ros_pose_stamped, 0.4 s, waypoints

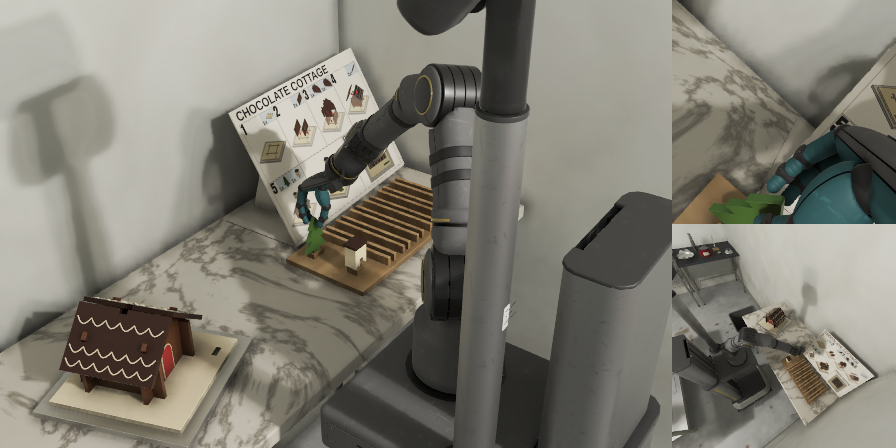R 499 -197 93, 0 10 -99, 100 1 0, 18, tips 13 24 104, 18 54 106, 3 55 105. Base. Camera -401 836 946, 54 -66 -53, -79 -62 -3
pose: {position: {x: 0.4988, y: -0.1974, z: 0.0931}, orientation: {x: -0.704, y: -0.708, z: -0.036, w: 0.037}}
gripper: {position: 0.0177}
thumb: {thumb_x: 0.0126, thumb_y: 0.0241, thumb_z: 0.1042}
index: {index_x: 0.0180, index_y: 0.0542, index_z: 0.1055}
middle: {middle_x: 0.0031, middle_y: 0.0545, middle_z: 0.1049}
base: {forward: 0.0000, left: 0.0000, turn_left: 0.000}

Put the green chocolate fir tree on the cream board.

pose: {position: {x: 0.4988, y: -0.1974, z: 0.0923}, orientation: {x: -0.704, y: -0.708, z: -0.035, w: 0.036}}
gripper: {position: 0.0103}
thumb: {thumb_x: 0.0136, thumb_y: 0.0291, thumb_z: 0.1042}
index: {index_x: 0.0180, index_y: 0.0492, index_z: 0.1055}
middle: {middle_x: 0.0031, middle_y: 0.0476, middle_z: 0.1049}
base: {forward: -0.0001, left: 0.0002, turn_left: 0.000}
